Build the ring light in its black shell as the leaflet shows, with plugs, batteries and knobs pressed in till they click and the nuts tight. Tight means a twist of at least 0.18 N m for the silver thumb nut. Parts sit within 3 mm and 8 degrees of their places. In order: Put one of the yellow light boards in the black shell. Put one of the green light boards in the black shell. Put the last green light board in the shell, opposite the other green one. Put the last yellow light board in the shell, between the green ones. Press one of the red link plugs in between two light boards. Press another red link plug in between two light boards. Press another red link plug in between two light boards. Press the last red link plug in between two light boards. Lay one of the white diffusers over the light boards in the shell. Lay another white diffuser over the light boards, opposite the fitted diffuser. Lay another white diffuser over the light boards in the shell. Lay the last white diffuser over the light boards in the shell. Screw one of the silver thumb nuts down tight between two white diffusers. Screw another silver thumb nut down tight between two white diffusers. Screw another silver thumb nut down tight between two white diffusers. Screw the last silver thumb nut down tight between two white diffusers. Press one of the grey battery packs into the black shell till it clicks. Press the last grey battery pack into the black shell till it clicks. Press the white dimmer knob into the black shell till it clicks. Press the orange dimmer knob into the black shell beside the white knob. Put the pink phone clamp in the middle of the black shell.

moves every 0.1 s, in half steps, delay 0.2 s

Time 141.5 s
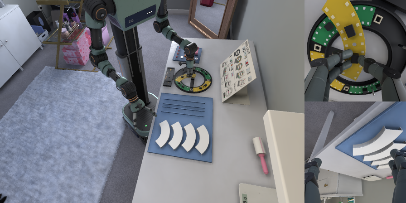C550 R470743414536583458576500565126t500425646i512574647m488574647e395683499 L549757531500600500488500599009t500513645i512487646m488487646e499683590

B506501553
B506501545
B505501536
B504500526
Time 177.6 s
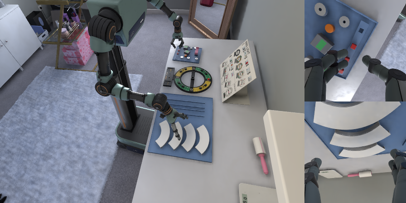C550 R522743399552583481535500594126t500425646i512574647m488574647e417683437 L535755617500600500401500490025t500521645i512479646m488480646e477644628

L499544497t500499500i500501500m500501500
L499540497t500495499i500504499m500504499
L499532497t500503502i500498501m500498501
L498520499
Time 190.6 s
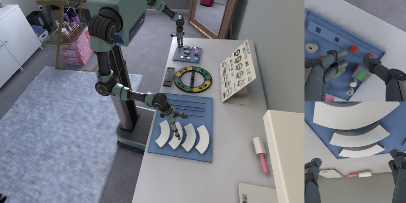C550 R522743400552583481535500594126t500425646i512574647m488574647e417683437 L541759629500600500486500599028t500523645i512478647m488478646e481648625

L498532499t500493498i500506498m500506498
L498534499t500499500i500502500m500501500
L498530499t500501501i500500501m500500501
L499520497i500498501
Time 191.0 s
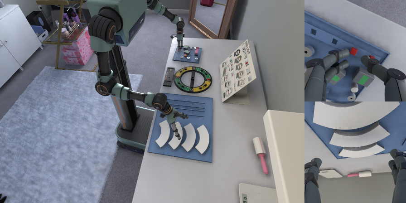C550 R522743400552583481535500594126t500425646i512574647m488574647e417683437 L541766629500600500490500599018t500518644i512483646m488482645e481656619

L498510499
L498504499
hold
Lt500501500
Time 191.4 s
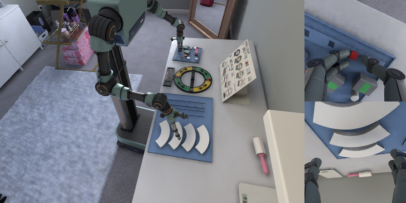C550 R522743400552583481535500594126t500425646i512574647m488574647e417683437 L541770629500600500490500599021t500519645i512481647m488481647e482659617

L498500499500502500500
hold
Li500499500
Lt500496500i500504500m500505500
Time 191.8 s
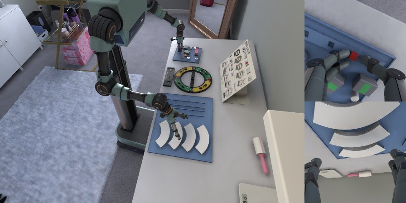C550 R522743400552583481535500594126t500425646i512574647m488574647e417683437 L541770629500600500490500600021t500520645i512482647m488481647e482659617

Lm500506500
Lt500495500i500505500m500506500
Lt500495500i500505500m500506500
Lt500495500i500502500m500506500
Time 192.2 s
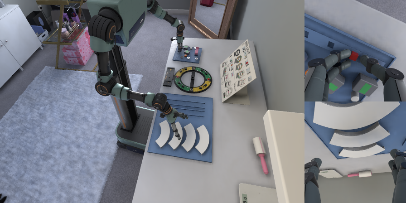C550 R522743400552583481535500594126t500425646i512574647m488574647e417683437 L541770629500600500491500600014t500516645i512485647m488486647e482659617

Lt500495500i500499500m500506500
Lt500495500m500506500
Lt500498499i500503499m500502499
Lt500494497i500510497m500506497
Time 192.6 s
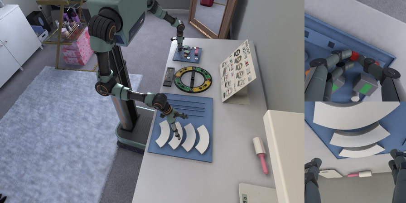C550 R522743400552583481535500594126t500425646i512574647m488574647e417683437 L541770629500600500491500600006t500512646i512485647m488492648e482659617

Lt500489494i500514495m500510494
Lt500488494i500514495m500510495
L497498501t500488495i500514495
L497490501m500503499
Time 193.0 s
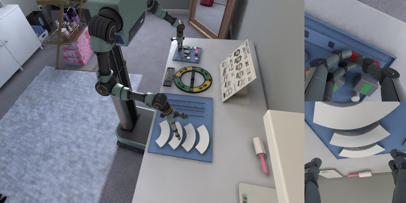C550 R522743400552583481535500594126t500425646i512574647m488574647e417683437 L541770629500600500491500600000t500509644i512486646m488498644e482659617

L497480501t500489495i500515494
L499462497501502498500i500516494m500503499
L505448487500510500500
L516452454499534502500
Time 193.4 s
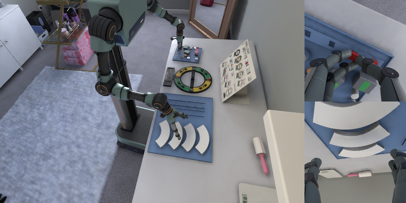C550 R522743400552583481535500594126t500425646i512574647m488574647e417683437 L541766629500600500491500600000t500509644i512486647m488499644e481655620

L528462422497558501500
L537478402499570502500
L543492391498574504500
L544498389498570504500
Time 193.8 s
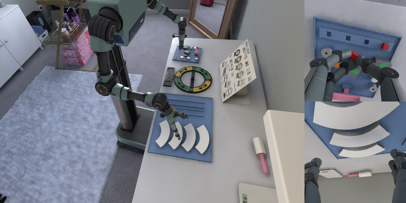C550 R522743400552583481535500594126t500425646i512574647m488574647e417683437 L546758615499600500528501596000t500509644i512486647m488499644e482655621

L542498393498566504500
L540498392501562503500
L540498392501560503500i500517493
L541498390501558503500
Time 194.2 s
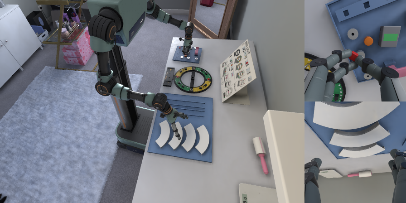C550 R522743400552583481535500594126t500425646i512574647m488574647e417683437 L556758591496600500571503570000t500509644i512486647m488499644e486669605

L541498395501556503500
L534498407501548503500
L526498426501538503500
L520498445500528500500
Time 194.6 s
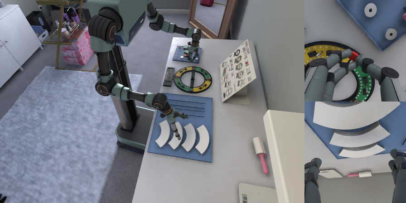C550 R522743400552583481535500594126t500425646i512574647m488574647e417683437 L565758569494600503593505536000t500509644i512486647m488499644e493678585

L512498465500518500500
L504498484500510500500
hold
Lm500502499
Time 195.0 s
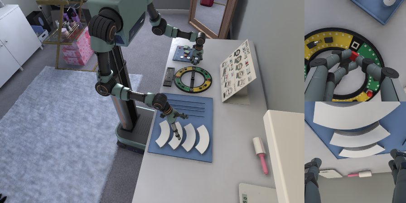C550 R522743400552583481535500594126t500425646i512574647m488574647e417683437 L568758560494600504598505521000t500509644i512486647m488499644e497680576

hold
L497500501
L496510507500496500500
L494522511500492500500
L496532512500492500500
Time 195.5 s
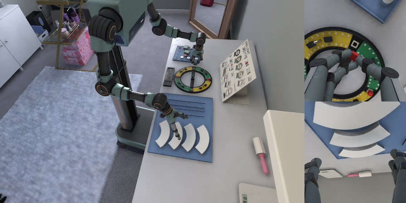C550 R522743400552583481535500594126t500425646i512574647m488574647e417683437 L568759561494600504597505522000t500509644i512486647m488499644e497680576

L495540509500494500500
L497534505i500518492m500501500
L499520502
L498510499
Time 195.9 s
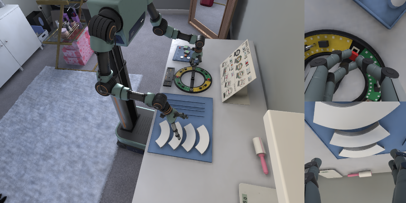C550 R522743400552583481535500594126t500425646i512574647m488574647e417683437 L567767563493600503596506526000t500509644i512486647m488499644e498680575

hold
hold
hold
L499500502500498500500
L499502502497498501500
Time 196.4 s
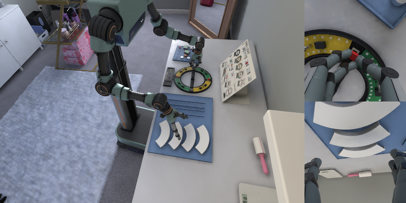C550 R522743400552583481535500594126t500425646i512574647m488574647e417683437 L567768562493600503596505526000t500509644i512486647m488499644e499680574

L499506502496498500500
L499508502
L497508501
L498508499
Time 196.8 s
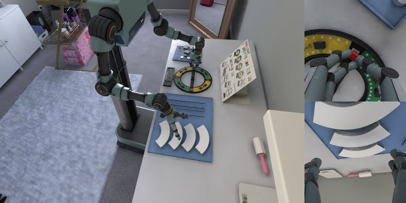C550 R522743400552583481535500594126t500425646i512574647m488574647e417683437 L567770563493600501596506527000t500509644i512486647m488499644e500679574

L498506499
hold
L497500501
L497498501
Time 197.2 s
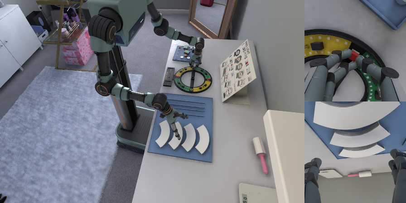C550 R522743399552583481535500594126t500425646i512574647m488574647e417683437 L568771563493600501596506527000t500509644i512486647m488499644e500679574

L497496501
hold
hold
hold
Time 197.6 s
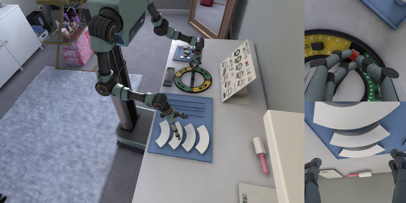C550 R522743400552583481535500594126t500425646i512574647m488574647e417683437 L568770563493600501596506527000t500509644i512486647m488499644e500679574

hold
Lt500494498i500511496
Lt500499500i500501500m500501500
L498500499t500501500i500499500m500498500
Lt500502500i500497500m500497500
L497500501t500504499i500497499m500495500
Lt500508500i500493499m500487501
L499498502t500512501i500491500m500481502
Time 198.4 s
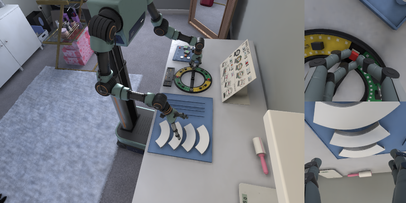C550 R522743400552583481535500594126t500425646i512574647m488574647e417683437 L568770562493600501596506527002t500511645i512484647m488498644e500679574

Lt500509501i500495500m500485502
Lt500507501i500499500
Lt500504500m500493501
Lt500503500m500494501
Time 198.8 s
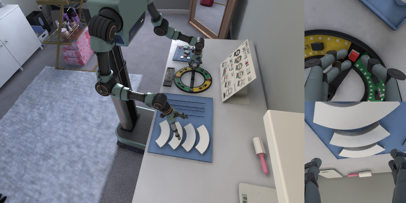C550 R522743400552583481535500594126t500425646i512574647m488574647e417683437 L568770563493600501596506527025t500522645i512477646m488482645e500679574

L498498499
L498494499t500500501m500496501
L497488501t500499500m500497501
L498474504500498500500m500500501
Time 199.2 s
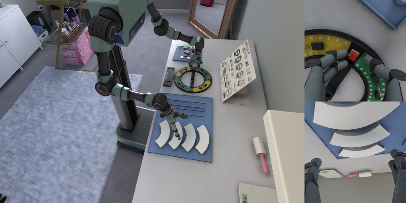C550 R522743400552583481535500594126t500425646i512574647m488574647e417683437 L568770563493600501596506527030t500525645i512477646m488478646e500679574

L497454505500494500500t500499500m500502500
L489448524500478500500
L480458558501446498500
L470474586499420497500
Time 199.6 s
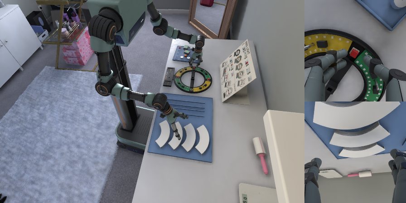C550 R522743400552583481535500594126t500425646i512574647m488574647e417683437 L567763563493600501595506531029t500524645i512477646m488476647e496679580

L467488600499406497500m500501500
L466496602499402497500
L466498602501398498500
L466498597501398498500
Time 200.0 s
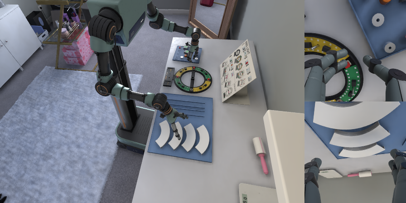C550 R522743400552583481535500594126t500425646i512574647m488574647e417683437 L561759582495600498561504579029t500523646i512477646m488478647e489672599

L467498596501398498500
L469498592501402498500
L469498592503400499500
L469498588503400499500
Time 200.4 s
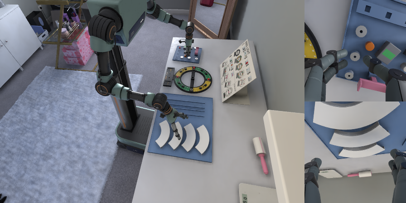C550 R522743400552583481535500594126t500425646i512574647m488574647e417683437 L554759603499600497489503599028t500523646i512477646m488478647e485661614

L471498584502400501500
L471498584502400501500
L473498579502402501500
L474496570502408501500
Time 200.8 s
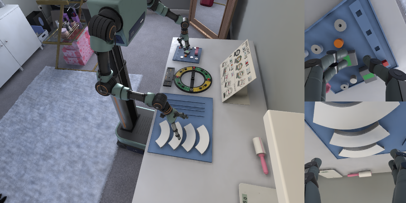C550 R522743400552583481535500594126t500425646i512574647m488574647e417683437 L548759623501600498424502565028t500523646i512477646m488478647e484653622

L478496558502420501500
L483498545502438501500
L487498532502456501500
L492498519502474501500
